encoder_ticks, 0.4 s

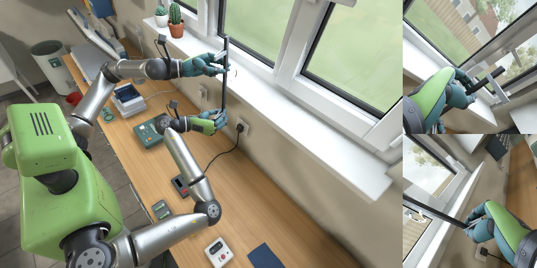R joints 75 3 -64 104 -18 -114 153, 603 26 428, 96 29 -5, 28 -96 -6, 4, tips 11 34 123, 22 52 124, 6 54 124, -10 43 56, -22 42 51. L joints 109 43 -74 106 45 -49 148, 605 47 602, 46 -89 -1, -89 -46 -1, 14, tips 15 -34 123, 23 -64 125, 6 -63 125, -10 -40 65, -22 -39 59. Camera 254 -420 981, 31 55 -77, 87 -50 0
2902,2080,1321,3226,1840,748,3785,4,11,34,123,22,52,124,6,54,124,-10,43,56,-22,42,51,3287,2537,1206,3258,2557,1494,3733,14,15,-34,123,23,-64,125,6,-63,125,-10,-40,65,-22,-39,59

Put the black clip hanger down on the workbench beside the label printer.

2902,2080,1322,3226,1840,748,3785,0,18,65,109,19,33,114,4,36,113,-10,43,56,-22,42,51,3287,2537,1206,3258,2557,1494,3732,17,15,-29,124,23,-57,126,6,-64,125,-10,-40,66,-21,-39,59
